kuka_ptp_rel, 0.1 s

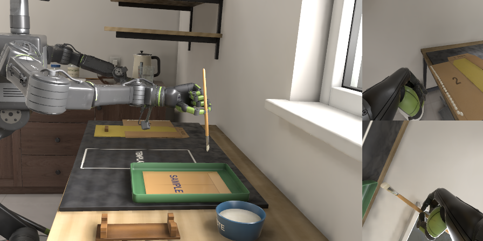R joints 66 72 -76 114 -10 -60 18, 577 -433 199, 57 -81 -17, 82 55 17, 0, tips 18 36 107, 19 53 108, 6 45 63, -11 43 56, -22 42 51. L joints 78 75 -95 95 116 -31 9, 505 310 43, -4 -57 -82, -100 7 1, 0, tips 21 -44 80, 17 -47 124, 6 -44 74, -10 -40 66, -22 -39 60. Torso joints 320. Base. Camera 216 -1454 413, 26 94 -22, 97 -25 6

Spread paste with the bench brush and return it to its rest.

R: PTP_REL {A1 1.92, A2 -2.05, A3 -1.74, A4 0.56, A5 0.75, A6 -0.32, A7 -1.29}
R: GRIP(0.1)
L: PTP_REL {A1 0.07, A2 0.02, A3 0.00, A4 0.03, A5 -0.03, A6 -0.06, A7 0.06}
